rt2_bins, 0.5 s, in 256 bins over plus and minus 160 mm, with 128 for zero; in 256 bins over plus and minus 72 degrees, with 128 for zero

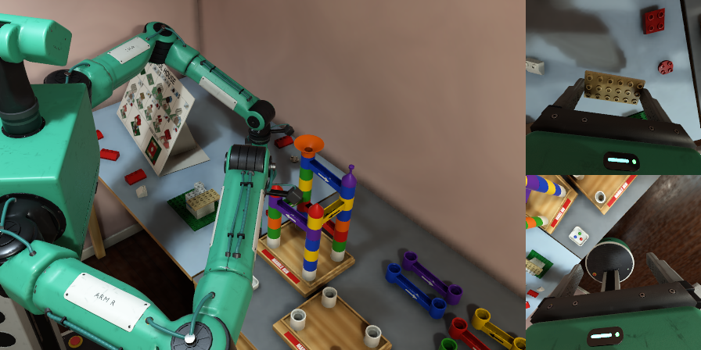R 484 -129 368, 0 0 -100, 0 -100 0, 110. L 554 436 86, 0 0 -100, -7 -100 0, 95. Base. Camera 436 -921 1234, 7 75 -65, 100 -8 2

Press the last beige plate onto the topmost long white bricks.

0 128 128 128 128 128 128 0 57 109 144 128 128 93 61 128 128 128
